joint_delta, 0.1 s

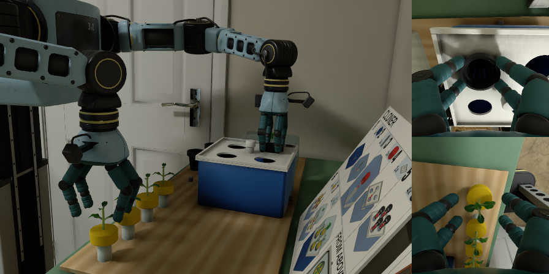R joints 91 92 -107 143 -103 80 55, 296 -293 964, 0 0 -100, -100 4 0, 56, tips 19 -36 131, 19 36 131, -19 35 131, -19 -35 131. L joints 93 15 -102 62 -82 81 -54, 573 82 998, 0 0 -100, -18 -98 0, 38, tips 19 27 130, 19 -28 131, -19 -28 131, -19 28 131. Torso joints 764. Base. Camera 554 -832 1219, -16 96 -22, 99 17 3

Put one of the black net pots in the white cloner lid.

R500500500500500500500501t500499500i500500499m500500500r500500500 L502500501499501502499499t500501500i500499500m500499500r500501500 B500500500
